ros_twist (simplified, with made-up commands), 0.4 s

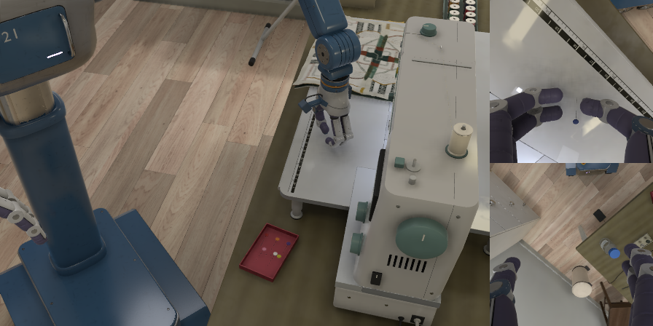R 666 -224 484, 3 0 -100, 0 100 0, 126, tips 0 -75 146, 12 74 147, -12 74 147. L 442 524 115, 1 -1 -100, -98 18 -1, 19, tips 0 18 129, 12 -17 130, -12 -17 131. Camera 1175 -189 1006, -60 40 -69, 57 82 -2

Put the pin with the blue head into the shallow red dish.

right_twist: {linear: {x: 0.000, y: 0.000, z: 0.000}, angular: {x: 0.00, y: 0.00, z: 0.00}}
right_gripper: {position: 0.126}
right_thumb: {thumb_x: 0.000, thumb_y: 0.000, thumb_z: 0.000}
right_index: {index_x: 0.000, index_y: 0.000, index_z: 0.000}
right_middle: {middle_x: 0.000, middle_y: 0.000, middle_z: 0.000}
left_twist: {linear: {x: -0.007, y: 0.016, z: -0.012}, angular: {x: 0.00, y: 0.00, z: 0.02}}
left_gripper: {position: 0.019}
left_thumb: {thumb_x: 0.000, thumb_y: 0.000, thumb_z: 0.000}
left_index: {index_x: 0.000, index_y: 0.000, index_z: 0.000}
left_middle: {middle_x: 0.000, middle_y: 0.000, middle_z: 0.000}
